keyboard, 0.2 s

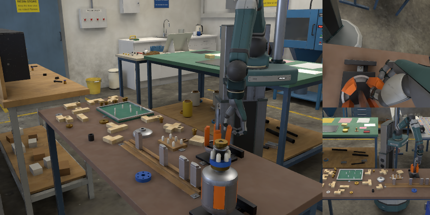R 240 435 1115, -60 80 5, 80 60 -7, 12, tips 18 52 119, 24 79 99, 4 80 104. Base. Camera 569, -1 29 96, 100 2 0

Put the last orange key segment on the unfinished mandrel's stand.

> d1 f2 x12
